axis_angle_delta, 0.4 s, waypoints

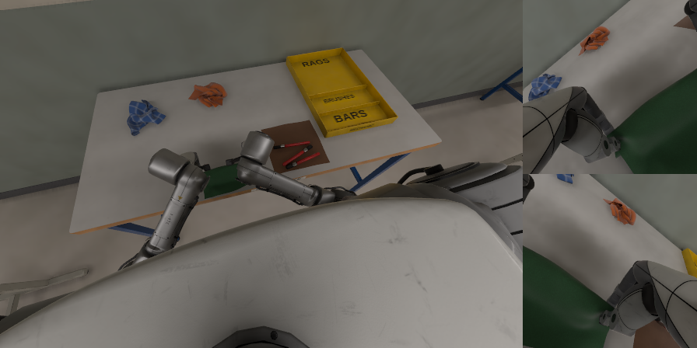R 456 -85 847, -14 1 -99, 99 -7 -14, 0, tips 17 39 135, 19 53 135, 7 49 68, -11 47 60. L 470 119 846, -14 1 -99, -99 7 14, 0, tips 17 -39 134, 18 -54 135, 7 -48 67, -11 -47 60. Base. Camera 113 -19 1462, 41 -14 -90, -31 -95 0

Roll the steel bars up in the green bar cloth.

right position: 0.4 -0.1 0.4; rotation: 0.12 0.99 -0.01 1.5; thumb: 0.6 4.4 -2.4; index: 0.9 -4.1 -2.7; middle: 0.0 -0.1 0.0; ring: 0.0 -0.1 0.0
left position: 0.6 0.0 0.4; rotation: 0.16 0.99 0.00 1.7; thumb: 0.6 -4.2 -2.3; index: 0.9 4.1 -2.8; middle: 0.0 0.0 0.0; ring: 0.0 0.1 0.0
base: 0.0 0.0 0.0
